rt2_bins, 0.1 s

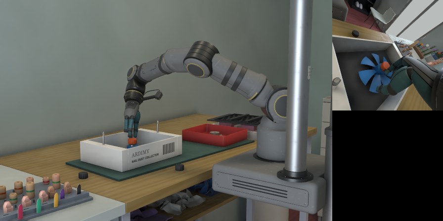R 497 167 73, 0 0 -100, -41 91 0, 23, tips 13 12 104, 14 58 104, 6 37 62. Base. Camera -518 1225 385, 63 -76 -15, -77 -63 -1

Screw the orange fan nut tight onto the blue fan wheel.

0 127 126 128 128 128 128 173 128 128 128 128 128 128 128 128 128 128 128 128
